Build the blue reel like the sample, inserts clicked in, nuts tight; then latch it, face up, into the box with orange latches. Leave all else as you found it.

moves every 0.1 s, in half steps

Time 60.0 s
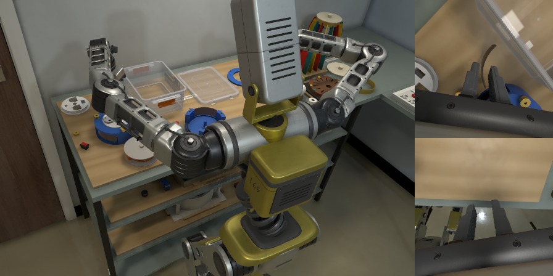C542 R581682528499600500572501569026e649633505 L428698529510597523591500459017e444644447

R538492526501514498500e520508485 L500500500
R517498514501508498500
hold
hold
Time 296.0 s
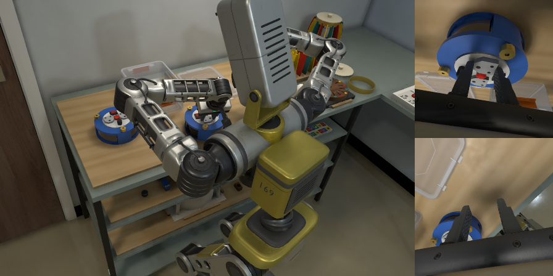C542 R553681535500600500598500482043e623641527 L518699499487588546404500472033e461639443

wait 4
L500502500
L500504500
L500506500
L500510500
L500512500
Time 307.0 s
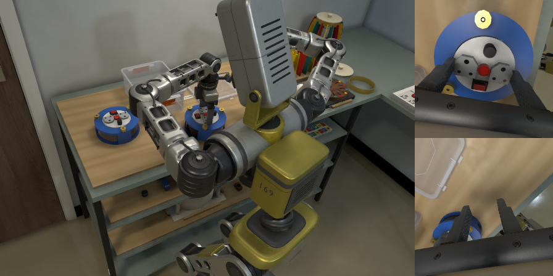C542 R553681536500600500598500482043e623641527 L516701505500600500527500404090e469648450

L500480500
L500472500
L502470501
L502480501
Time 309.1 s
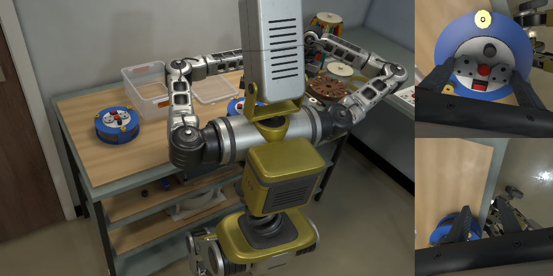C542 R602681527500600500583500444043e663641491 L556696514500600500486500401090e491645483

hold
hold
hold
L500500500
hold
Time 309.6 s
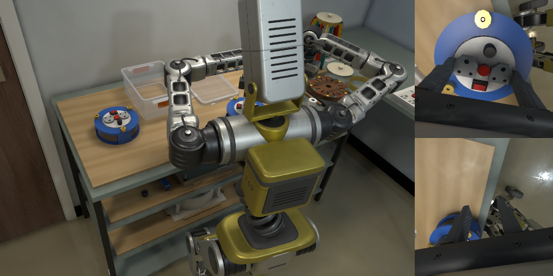C542 R602681527500600500583500444043e663641492 L556696514500600500486500401090e491645482

hold
hold
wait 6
L500480500
L498458499
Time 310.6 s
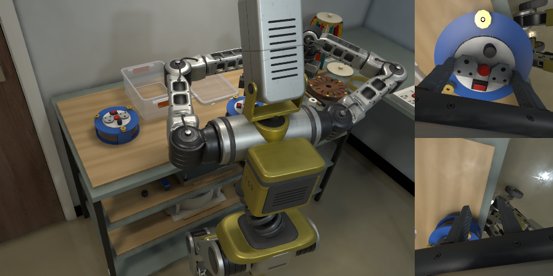C542 R602681527500600500583500444043e663641492 L556694514500600500486500401090e491645482

L493426502500496500500
L479404506500490500500
L445406517500474500500
L409424526500458500500e444460480
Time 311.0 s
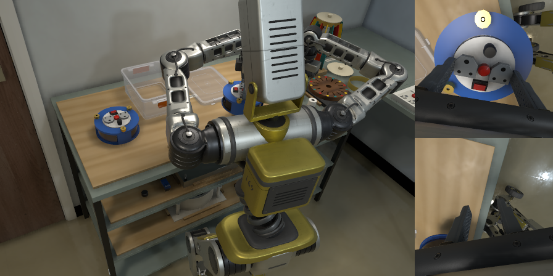C542 R602681527500600500583500444043e663641492 L547676516500600500500500400090e488637481

L385450532500446500500e431470477
L377468536500442500500
L374478536502442501500
L373480538502440501500
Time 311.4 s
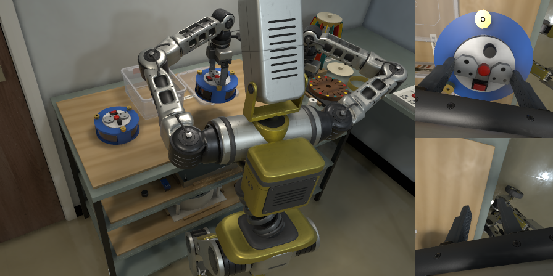C542 R602681527500600500583500444043e663641492 L521670524500600500541500409090e473633475

L374480536499440502500
L374478536500442500500
L374478536500442500500e470486480
L374478536500440500500
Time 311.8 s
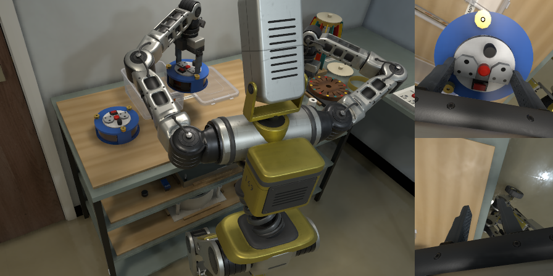C542 R602681527500600500583500444043e663641492 L494666532501600499577499436090e464632470

L376476537502440501500
L378482537502442501500
L392504530500450503500
L416526524499460502500
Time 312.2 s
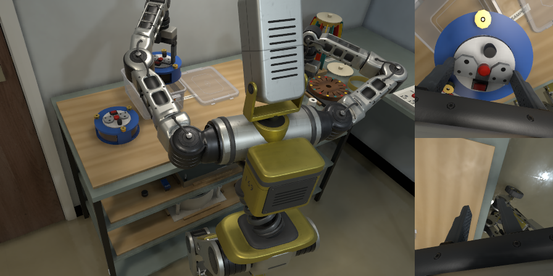C542 R602681527500600500583500444043e663641492 L469665538500600500596500471090e463632470

L453538516500478500500
L486534507
L503520500
L504504498
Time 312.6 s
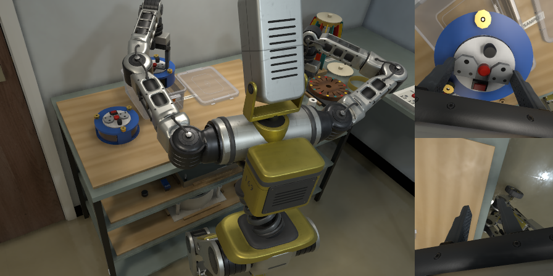C542 R602681527500600500583500444043e663641492 L465672540500600500597500477090e462635470

hold
hold
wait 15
L500498500
L500502500
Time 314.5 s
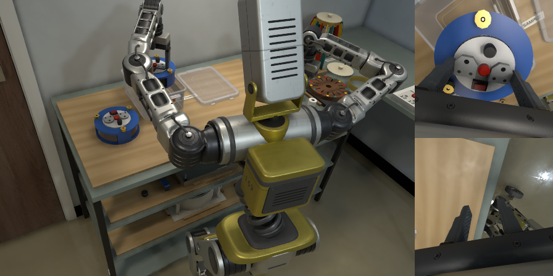C542 R602681527500600500583500444043e663641492 L465672540500600500597500477090e462636470

L501508498502500501500
L501508498
L501508498
L503508500
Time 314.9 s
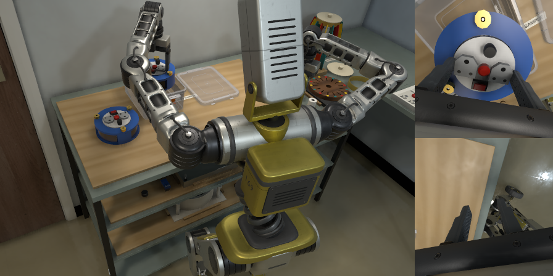C542 R602681527500600500583500444043e663641492 L465674540500600501597500477090e461637470

L502508501500502500500
L500506500e498496499
L501506498
L501502498502500501500
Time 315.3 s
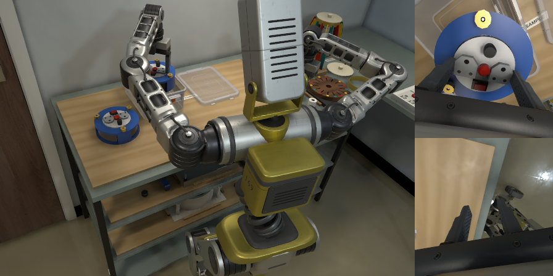C542 R602681527500600500583500444043e663641492 L466677540500600501597500476090e460637469

hold
hold
hold
L500510500
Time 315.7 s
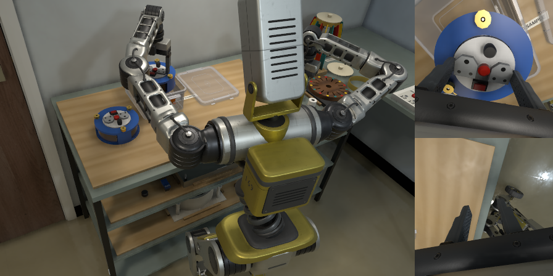C542 R602681527500600500583500444043e663641492 L466677540499600501597501476090e460637469

L500526500
L500542500
L501552498
L501558498
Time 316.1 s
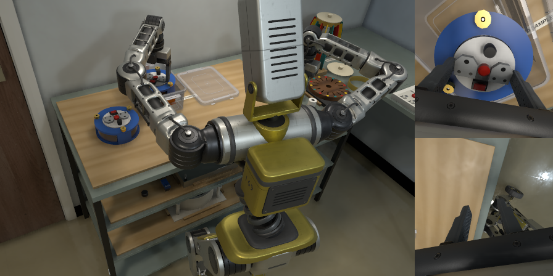C542 R602681527500600500583500444043e663641492 L466688540499600501597501476090e457642468

L498556499
L500546500
L500532500
L501514498
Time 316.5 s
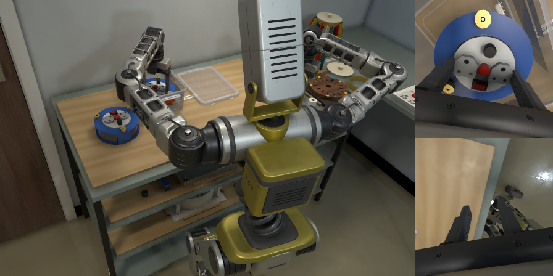C542 R602681527500600500583500444043e663641492 L465697540499600501597501476090e456648468

hold
L500496500
hold
hold
hold
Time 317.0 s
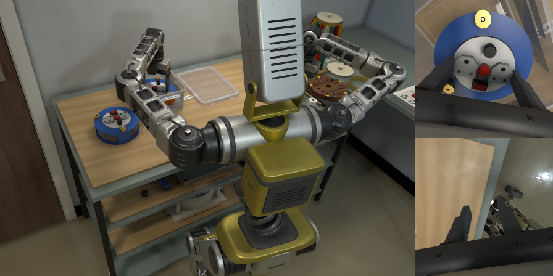C542 R602681527500600500583500444043e663641492 L465698540499600501597501476090e456648468

L501500498
L501506498
L500508500
L500508500
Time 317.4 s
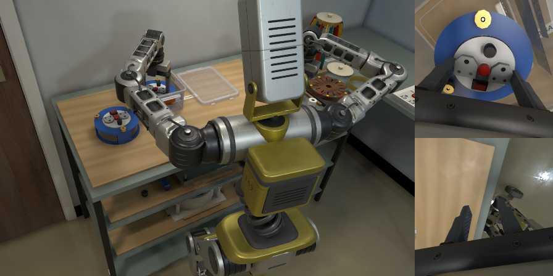C542 R602681527500600500583500444043e663641492 L465700540499600501597501476090e456649468

L500506500
L500508500
L500508500
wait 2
L500500500
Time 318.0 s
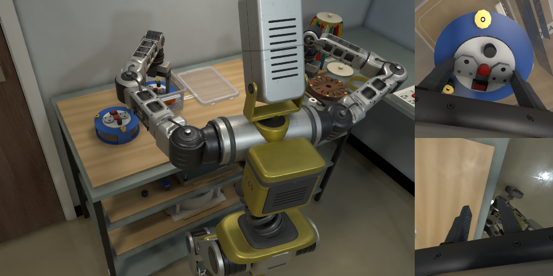C542 R602681527500600500583500444043e663641492 L466700540499600501597501476090e456650468

hold
hold
hold
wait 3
L500500500500500500511
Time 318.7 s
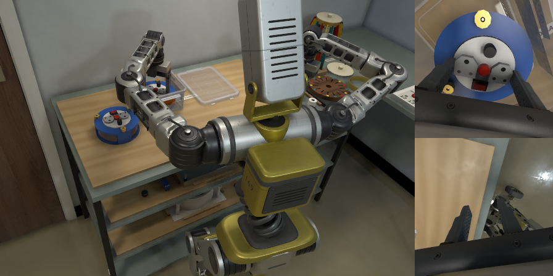C542 R602681527500600500583500444043e663641492 L466700540499600501597501476092e456649468

hold
hold
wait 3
L500486500
L498464499
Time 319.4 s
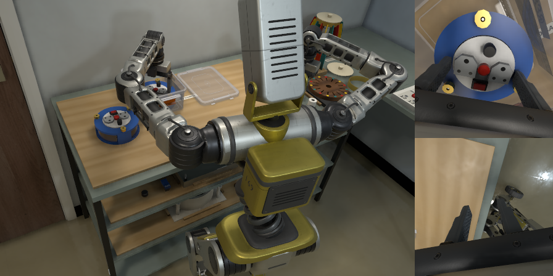C542 R602681527500600500583500444043e663641492 L466699540499600501597501476101e456649468

L500432500
L500406500
L502392501
L503396500
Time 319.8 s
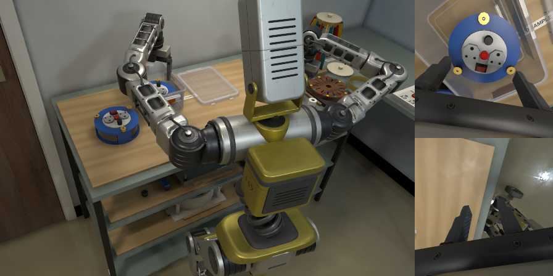C542 R602681527500600500583500444043e663641492 L465681540499600501597501476101e459641469

L500422500
L500452500
L500478500
hold
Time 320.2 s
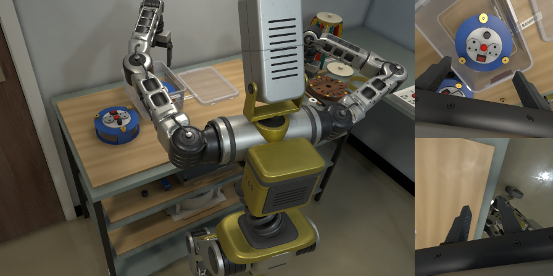C542 R602681527500600500583500444043e663641492 L466669540499600501597501476101e463635470

hold
hold
B500500504
B500500515
B500500531
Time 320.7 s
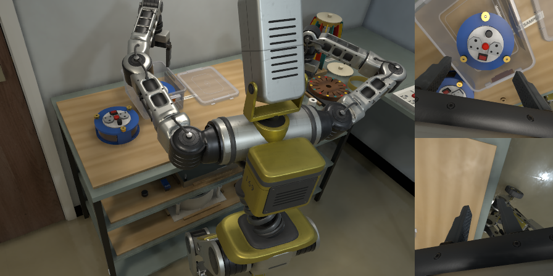C542 R600681528500600500584500445043e661641494 L464669538499600501597501478101e462635469

R497500500 L496500499 B500500546
B500500558
R497500500 B500500566
L498500499 B500500570
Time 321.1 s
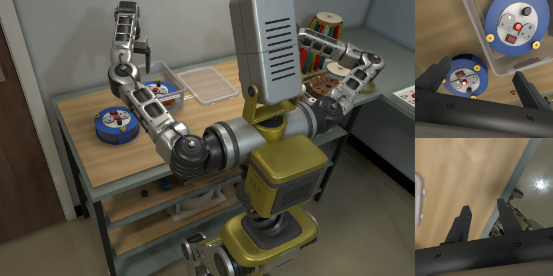C542 R581681533500600500591500460043e647641510 L444669521499600501600501494101e454635452

B500500569
B500500564
B500500555
B500500543
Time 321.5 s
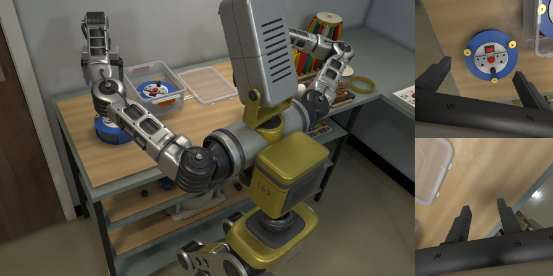C542 R557681536500600500597500478043e627641525 L426669497499600501599501513101e449635432

L502500501 B500500528
R503500500 L503500503
R504500501 L505500504
hold
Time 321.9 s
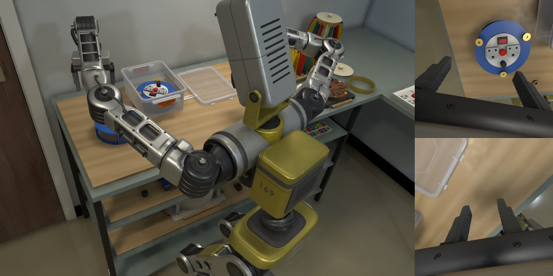C542 R552681535500600500598500483043e622641528 L423669491499600501598501518101e448635426

hold
hold
hold
hold
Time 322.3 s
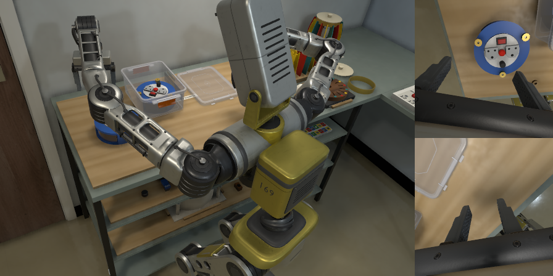C542 R552681536500600500598500482043e622641528 L423669491499600501598501518101e448635427

R496506515500494500486
R492516535500488500500
R485530563500478500500
R480542587500468500500
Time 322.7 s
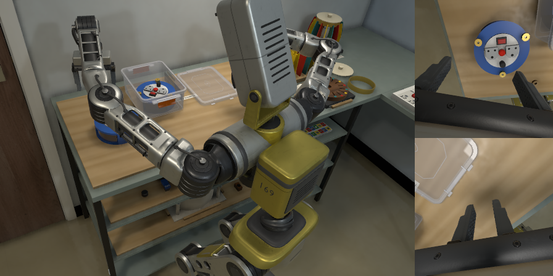C542 R550685545500600500600500495029e620641529 L423669491499600501598501518101e448635427

R475550606500460500500
R473554615500456500500
R471556619502456501500
R471556619503456500500
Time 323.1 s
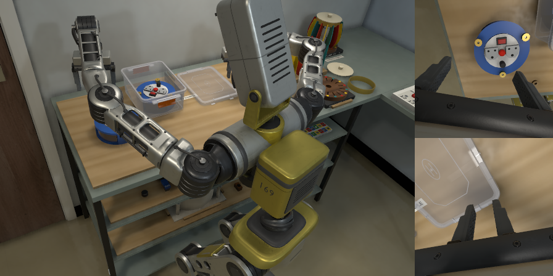C542 R544697570500600499597500526029e608644534 L423669491499600501598501518101e448635427

R472552612503458500500e414508517
R475546599502462501500e412514513
R483534574502472501500
R489522548502482501500
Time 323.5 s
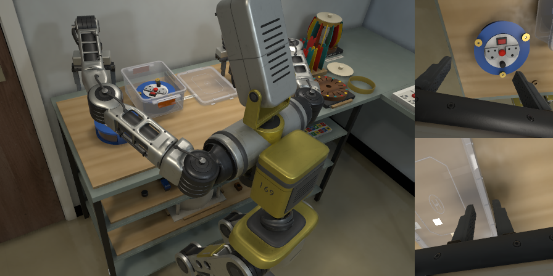C542 R540706588500600499588500548029e591647536 L423669492499600501598501518101e448635427

R494510523
R496502507503498500500
hold
hold
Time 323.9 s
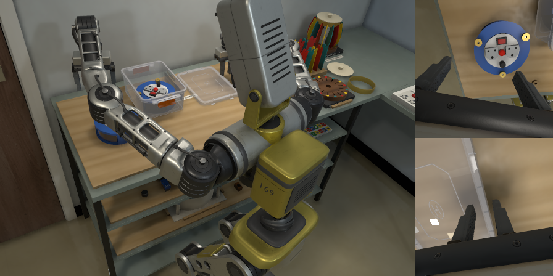C542 R539706590500600500587500550029e587648536 L423669491499600501598501518101e448635427

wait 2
R500504500
R500508500
R500510500
R500510500
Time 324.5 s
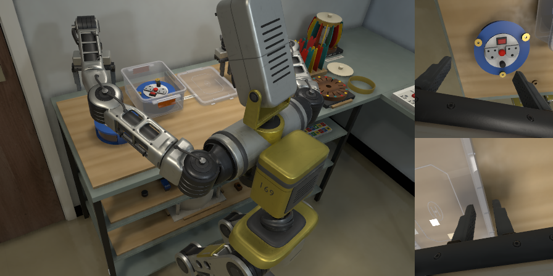C542 R539708590500600500587500550029e587649536 L423669491499600501598501518101e448635427

R500512500
R500512500
R500512500
R500512500
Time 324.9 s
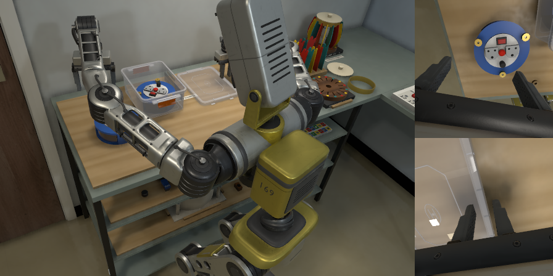C542 R539710590500600500587500550029e587650536 L423669491499600501598501518101e448635427

R500512500
R500512500
R500510500
R500508500
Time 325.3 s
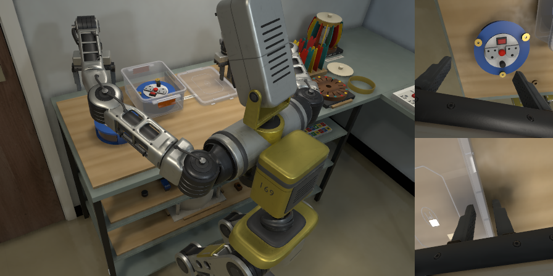C542 R539713590500600500587500550029e587651536 L423669491499600501598501518101e448635427

hold
hold
R500500500
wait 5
R500500500500500500472
hold
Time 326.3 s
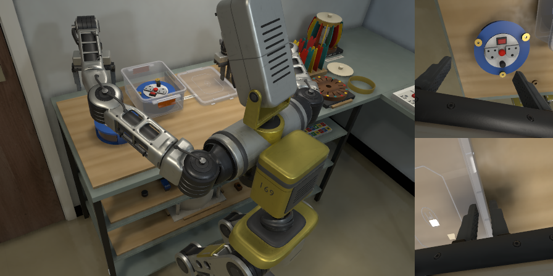C542 R539713590500600500587500550011e587651536 L423669491499600501598501518101e448635427

hold
hold
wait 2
R500486500
R500464500
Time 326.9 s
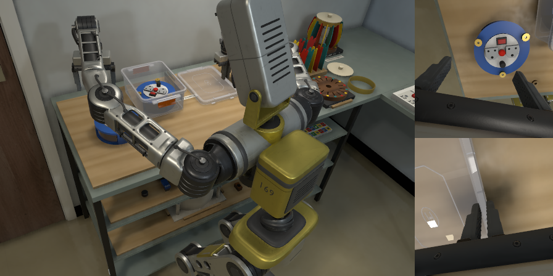C542 R539711590501600500587499550010e587650536 L423669491499600501598501518101e448635427

R500428500
R500402500
R500390500
R500394500
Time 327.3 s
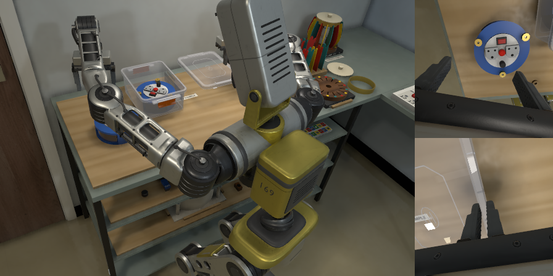C542 R539690590500600500587500550010e587643536 L423669491499600501598501518101e448635427

R500418500
R500448500
R500478500
hold
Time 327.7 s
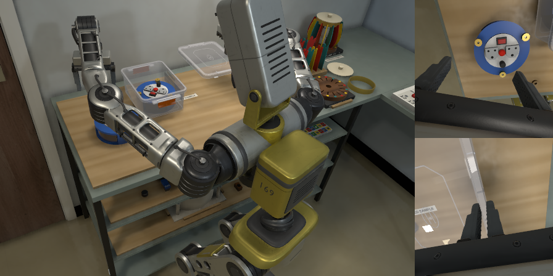C542 R539681590500600500587499550010e584638535 L423669491499600501598501518101e448635427

R500500500
hold
R500500500499500502500 B500500501
B500500511
B500500528
R496498499500498500500 L497500497 B500500545
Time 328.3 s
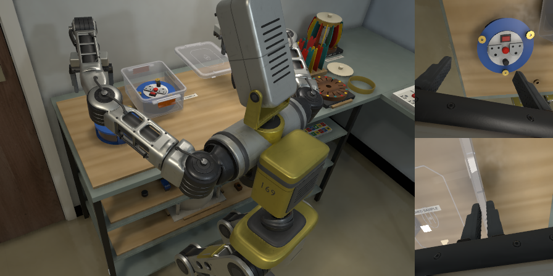C542 R533681589500600500585500553010e580638536 L420669487499600501598501521101e448635423

R494498498 B500500555
L500500497 B500500555
L501500498 B500500546
B500500529
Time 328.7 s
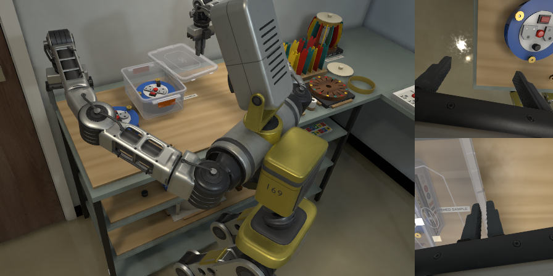C542 R506681583500600500575500566010e560638537 L410669464499600501593501536101e448635405

R503500503 L500500503
R505500504 L502500504
hold
hold
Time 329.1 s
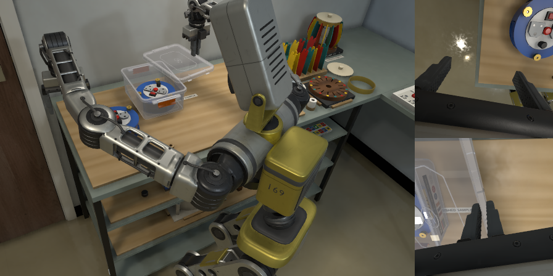C542 R503681582500600500574500567010e558638537 L410669462499600501593501538101e448635404

hold
hold
hold
R492498491500502500500
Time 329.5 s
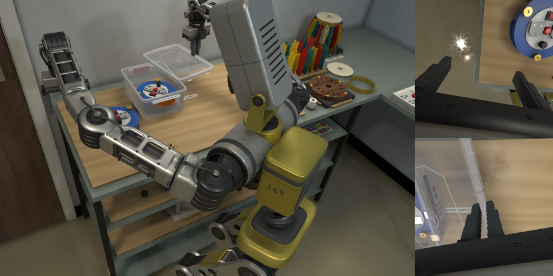C542 R503681582500600500574500567010e558638537 L410669462499600500593501538101e448635404

R484498479500504500500
R468496460500510500500
R453494443499514502500
R439494426499516502500
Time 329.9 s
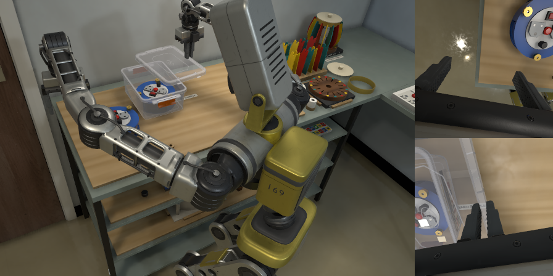C542 R493680570500600500580500560010e556637536 L410669462499600500593501538101e448635404

R434494417500518500500
R439500423500518500500
R450510438499514502500
R472520464497508500500
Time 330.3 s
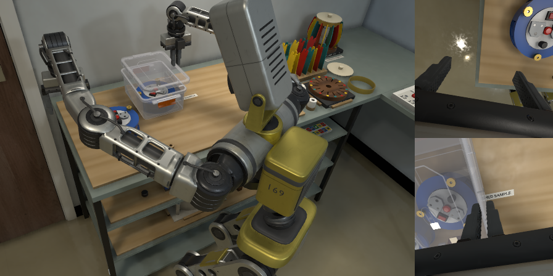C542 R483681558500600500586500552010e551636535 L410669462499600500593501538101e448635404

R490524487
R498516499
hold
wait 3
R500502500
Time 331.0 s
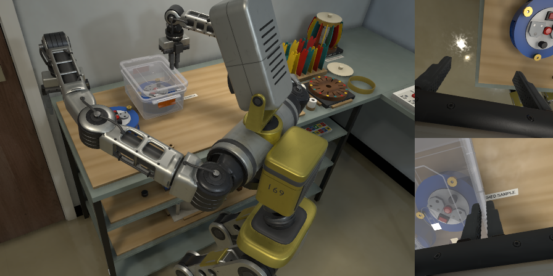C542 R483684557500600499586500551010e551638535 L410669462499600500593501538101e448635404

R500506500502502501500
R498510499
R498510499
R499510502
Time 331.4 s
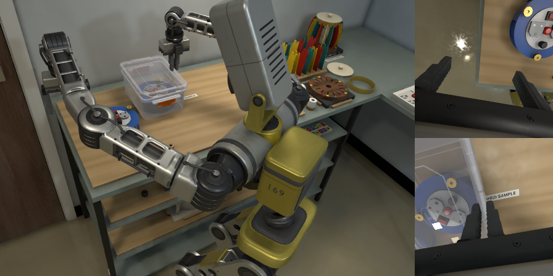C542 R483685557500600500586500551010e551639535 L410669462499600500593501538101e448635404

R499510502
R500510500
R501512498
R500512500
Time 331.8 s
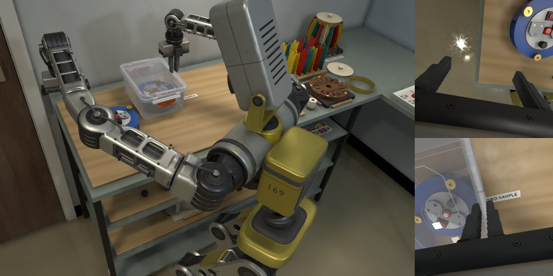C542 R483688557500600500586500551010e551640535 L410669462499600500593501538101e448635404

R500510500
R500508500
R500510500
R500510500
